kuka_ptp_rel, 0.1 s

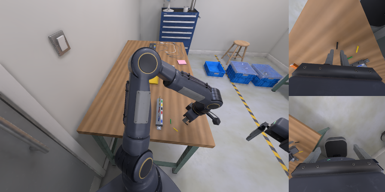R joints -34 27 -3 80 -16 84 35, 443 -49 991, 0 0 -100, 0 -100 0, 110. L joints 18 26 33 108 -51 72 135, 420 243 839, -2 26 -97, -100 -7 0, 20. Torso joints 382. Camera 18 68 1398, 39 58 -71, 83 -56 0

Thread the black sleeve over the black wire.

; hold
